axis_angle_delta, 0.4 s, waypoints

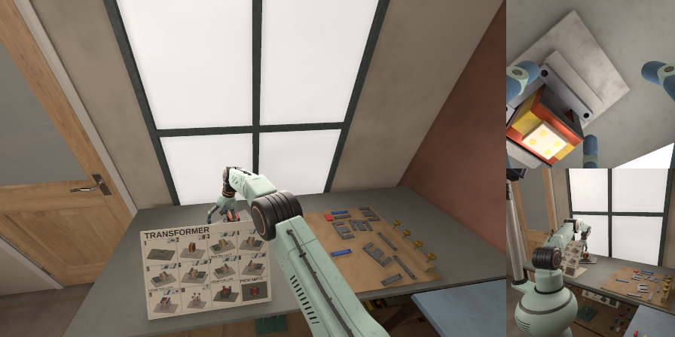R 629 273 86, -12 26 -96, 70 71 11, 108, tips 0 -62 147, 53 31 147, -54 31 146. Base. Camera 57 198 734, 84 -11 -53, -13 -99 0

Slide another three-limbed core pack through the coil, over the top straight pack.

position: -0.1 -0.5 2.5; rotation: -0.04 -0.47 0.88 0.1; thumb: 0.0 0.0 0.0; index: 0.0 0.0 0.0; middle: 0.0 0.0 0.0
base: 0.0 0.0 0.0
